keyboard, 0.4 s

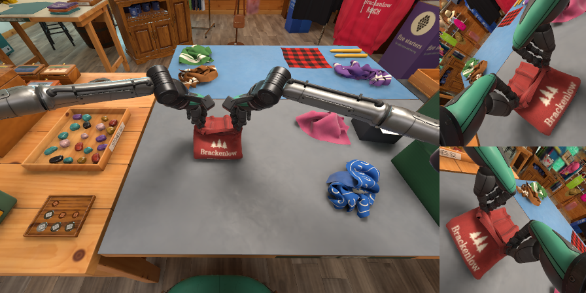R 59 414 443, 0 100 -1, -45 1 89, 0, tips 16 38 125, 22 52 126, 5 53 125, -12 47 122, -28 49 110. L -64 412 446, 0 100 0, -44 0 -90, 0, tips 15 -42 124, 21 -49 125, 7 -54 125, -13 -47 122, -28 -49 110. Base. Head 0 43. Camera 499, 0 76 65, 100 0 0

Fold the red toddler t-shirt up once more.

R> d1 f18 w28 L> f18 w28
